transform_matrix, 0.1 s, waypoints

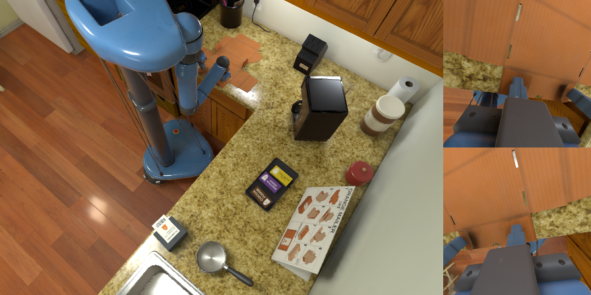R 382 -86 33, 17 21 -96, 15 -97 -19, 0. L 344 69 33, 26 -11 -96, 32 -93 19, 0. Base. Camera -372 -1003 1458, 29 34 -90, 79 -61 2
right matrix: 0.973 0.149 0.175 0.382 0.110 -0.971 0.214 -0.086 0.201 -0.189 -0.961 0.033; gripper: 0.000
left matrix: 0.911 0.320 0.259 0.344 0.357 -0.928 -0.110 0.069 0.205 0.192 -0.960 0.033; gripper: 0.000
base: 0.000 0.000 0.000

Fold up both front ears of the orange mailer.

right matrix: 0.976 0.151 0.158 0.382 0.116 -0.970 0.213 -0.084 0.185 -0.189 -0.964 0.025
left matrix: 0.915 0.317 0.247 0.344 0.353 -0.928 -0.116 0.068 0.193 0.193 -0.962 0.025
